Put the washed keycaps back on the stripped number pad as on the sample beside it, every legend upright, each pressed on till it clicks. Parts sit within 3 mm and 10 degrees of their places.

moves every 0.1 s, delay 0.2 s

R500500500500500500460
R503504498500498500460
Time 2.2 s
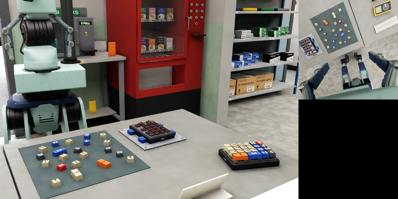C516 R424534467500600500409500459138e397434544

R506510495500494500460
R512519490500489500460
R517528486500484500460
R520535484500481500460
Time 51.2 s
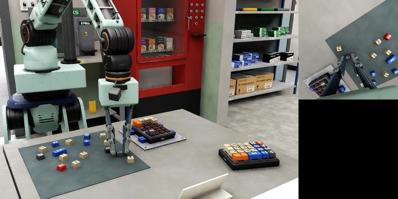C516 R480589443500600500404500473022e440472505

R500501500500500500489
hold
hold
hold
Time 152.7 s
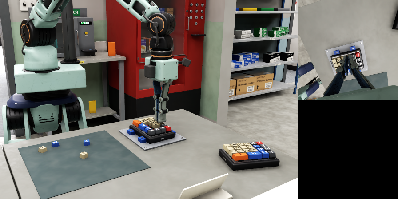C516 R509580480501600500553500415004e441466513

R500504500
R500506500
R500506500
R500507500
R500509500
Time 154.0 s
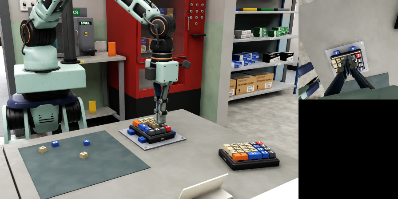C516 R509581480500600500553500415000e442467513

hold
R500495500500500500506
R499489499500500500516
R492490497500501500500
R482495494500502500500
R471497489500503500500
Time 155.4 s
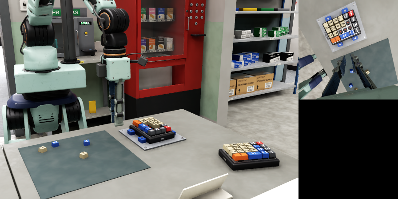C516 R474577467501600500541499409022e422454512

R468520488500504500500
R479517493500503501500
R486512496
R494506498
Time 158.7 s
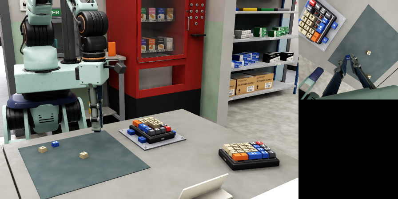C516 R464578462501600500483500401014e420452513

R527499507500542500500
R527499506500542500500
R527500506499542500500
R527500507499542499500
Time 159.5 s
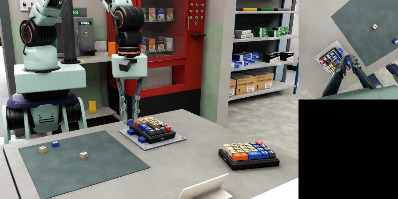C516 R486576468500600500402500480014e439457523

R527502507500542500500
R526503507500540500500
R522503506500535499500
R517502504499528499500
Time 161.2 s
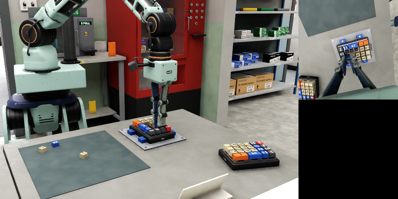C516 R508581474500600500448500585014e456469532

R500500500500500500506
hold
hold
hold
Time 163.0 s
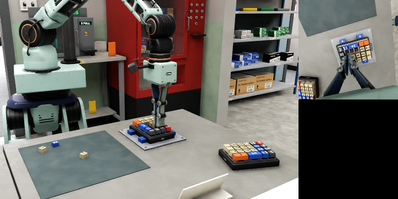C516 R508582474500600500448501585003e457470531

R500509500
R500505499
R500502499
R500501499
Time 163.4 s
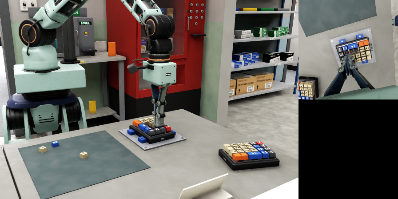C516 R508582474501600500448500585000e457470531

hold
hold
R500495499499500500509
R499489499499500500522
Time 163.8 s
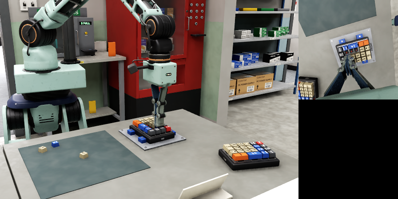C516 R508582474500600501448500585000e456470531

R491490499
R480494496500499500500
R466497492
R456497490501498500500
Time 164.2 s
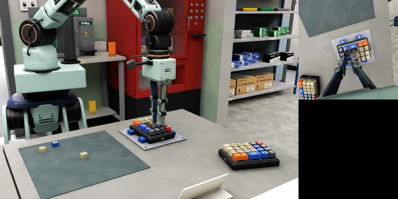C516 R506579473501600500448501585022e455468532

R448498489
R444499488500498501500
R443500488500497501500
R444500488
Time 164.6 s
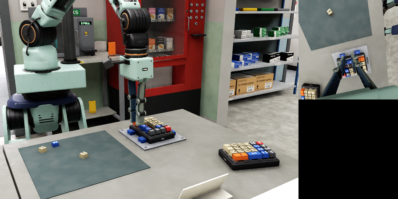C516 R488578469501600500446500584022e446460530

R444500488500498501500
R444501488500498501500
R444502488500498501500
R444505488500498501500
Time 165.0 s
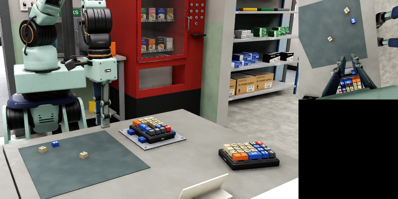C516 R463578464501600500443501582022e435453526

R453511490500498500500
R462517492
R474517494500499501500
R486511497
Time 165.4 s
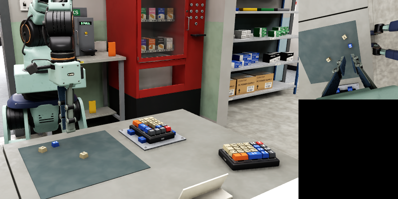C516 R440580459501600500440501580022e426450521

R494505499
hold
hold
hold
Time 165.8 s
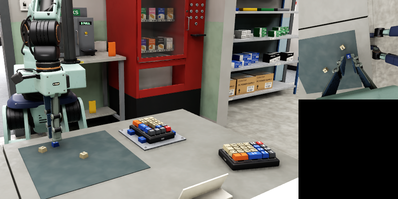C516 R432586457501600500439501579022e424452517

hold
R500504500
R501508501500499500500
R501509501
R500507500
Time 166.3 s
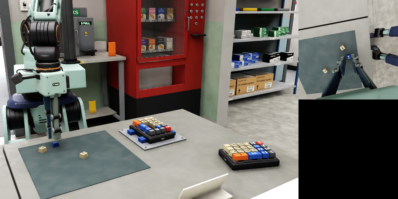C516 R432586457500600500439501579022e425452516

R499504500
R500502500
hold
hold
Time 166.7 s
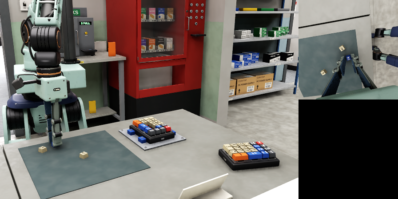C516 R432589457500600500439500579022e425454515

R500500500500500500489
hold
hold
hold
hold
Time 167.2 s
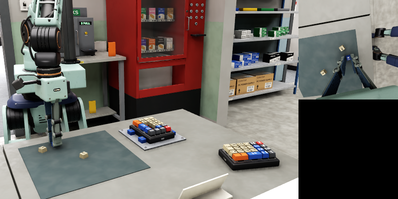C516 R433589457500600500439500579015e425454515

R500500500500500500495
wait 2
R500494500
R501487501500499500500
R509483502500494500500
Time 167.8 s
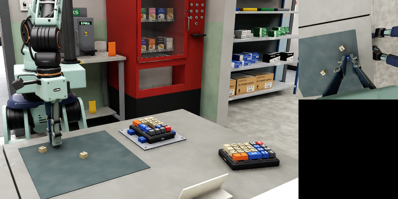C516 R433589457500600500439500579015e425454515

R519481503501489500500
R532481506501482501500
R543481508500475500500
R549488509500472500500
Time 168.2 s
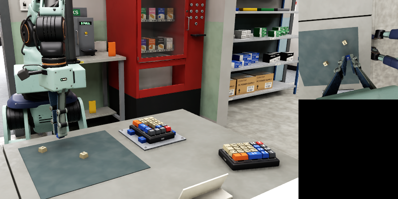C516 R438581458500600500429500571015e424451519

R552496510500470500500
R553500510500469500500
R554500511500468500500
R553500510500469499500e519511500
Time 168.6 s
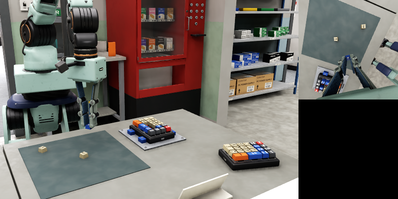C516 R460577463500600500406500534015e429451522

R554501510500469499500
R554501511500469500500
R552502510500469500500
R545503509500473499500
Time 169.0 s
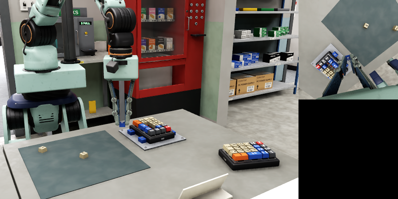C516 R483577467500600500401500487015e437456522

R535504507500479499500
R523503504500486499500
R514503503500492499500
R506502501
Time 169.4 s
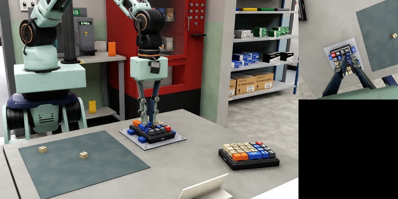C516 R501578471500600500413500451015e444463521

R502500500500499500500
hold
hold
hold
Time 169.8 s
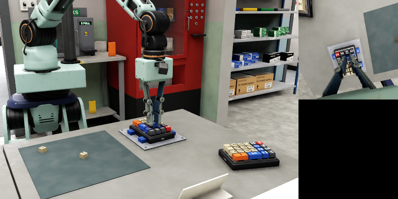C516 R504579471500600500415500447015e446465520

R500502499
R501505499
R501505499
R500504500
hold
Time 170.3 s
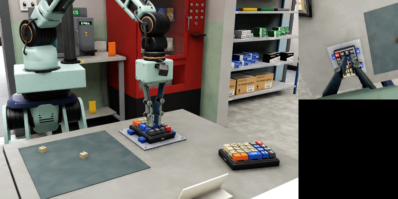C516 R504580471500600500415500447015e446465520

R500502500500500500510
R500501500500500500506
hold
hold
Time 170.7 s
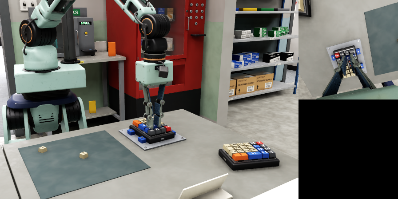C516 R504581471500600500415500447017e447466519

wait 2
R500498500
R500497500500500500486
R500497500
hold
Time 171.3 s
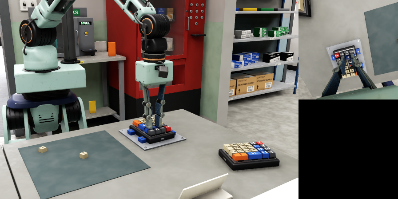C516 R504581471500600500415500447021e447466519

hold
hold
hold
hold
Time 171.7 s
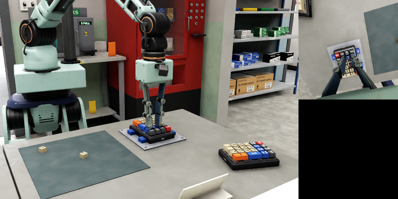C516 R504580471500600500415500447020e446466520

hold
hold
R500502500
R500504500
R500506500
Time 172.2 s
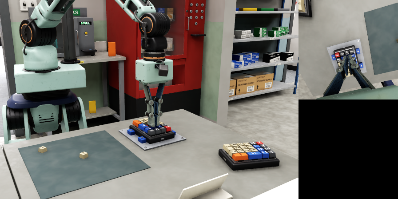C516 R504580471500600500415500447004e446466520

R500506500
R500507500
R500509500
R500509500500500500497
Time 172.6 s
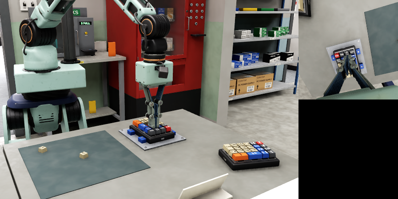C516 R504581471500600500415500447000e447466519

hold
R500505500
R500502500
R500501500
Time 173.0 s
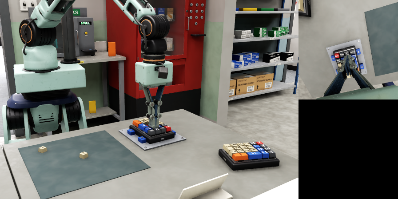C516 R504582471501600500415500447000e447466519

hold
hold
R500495500500500500506
R498489500500500500516
R490490497500499500500
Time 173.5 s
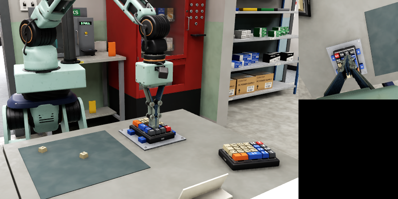C516 R504582471500600500415500447000e447466519

R479494494500497500500
R466497490500495500500
R455497487500493500500
R448498484501491500500
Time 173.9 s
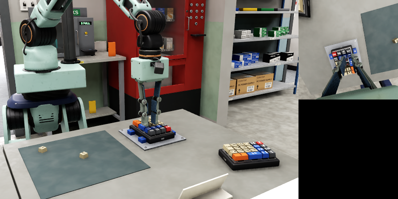C516 R501578470500600500416500446022e443463519

R444499483501491500500
R443500483500491501500
R441500483500491501500
R442500484500491501500
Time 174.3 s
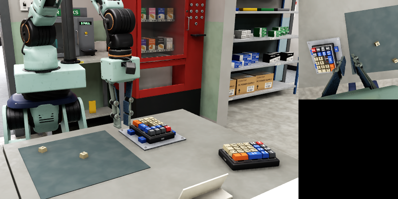C516 R478577463501600500424501435022e431456516

R442501483500491501500
R442502483500490501500
R443505484500491500500
R452512486500492500500
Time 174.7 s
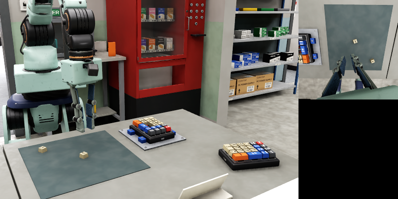C516 R452578455500600500434500425022e418451513

R462520489500494501500
R475520493500496501500
R485513496500498501500
R493505498500499501500
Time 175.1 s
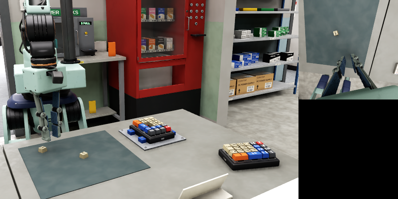C516 R431583449501600500444501417022e409452508

hold
R500500500
hold
hold
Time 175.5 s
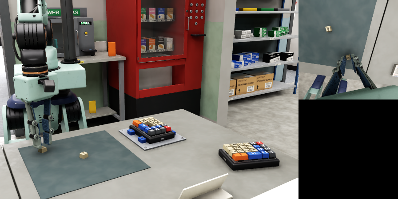C516 R427586448500600500445500416022e407453505

hold
R500503500
R500506500500501500500
R500507500
R500505500
R500503500
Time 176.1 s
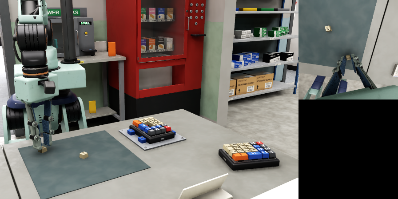C516 R427587448500600500445500417022e408454505

hold
hold
R500500500500500500489
hold
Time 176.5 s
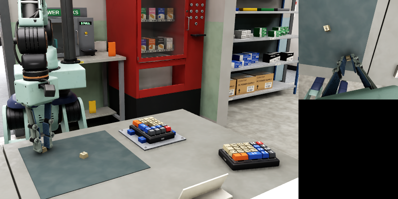C516 R427589448500600500445500417022e408455504

hold
hold
hold
R500500500500500500495
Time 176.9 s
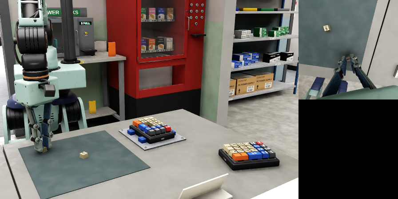C516 R427589448500600500445500417015e408455504

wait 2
R500494500
R502487500500501500500
R510482503500507500500
R520481507500515500500
R533480512500525500500
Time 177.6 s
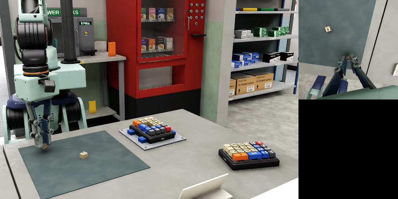C516 R428585448500600500443500418015e408453505

R543482515500533500500
R551489518500539500500
R555496519500542500500
R555500519500542499500
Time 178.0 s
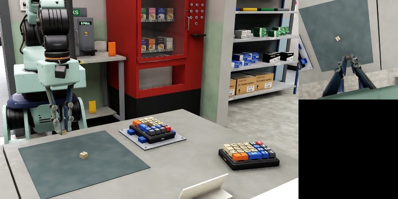C516 R443577454500600500414500448015e415450513

R555500519500542499500
R556500519500543499500
R556500519500543499500
R555500520500543499500
